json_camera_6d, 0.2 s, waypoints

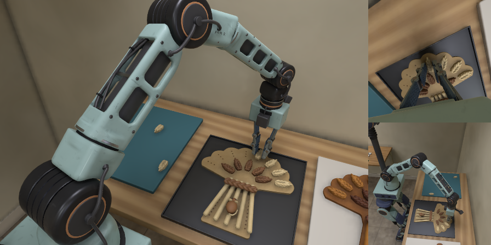R 248 90 915, 1 79 61, 81 35 -47, 21. Base. Camera 674, -1 -80 -60
{"arm": {"position": [0.248, 0.090, 0.915], "rotation": [0.584, -0.496, 0.642, 0.812, 0.351, -0.467], "gripper": 0.021}, "base": [0.000, 0.000, 0.000]}

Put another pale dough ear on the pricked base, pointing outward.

{"arm": {"position": [0.249, 0.098, 0.921], "rotation": [0.584, -0.497, 0.642, 0.812, 0.351, -0.467], "gripper": 0.021}, "base": [0.000, 0.000, 0.000]}
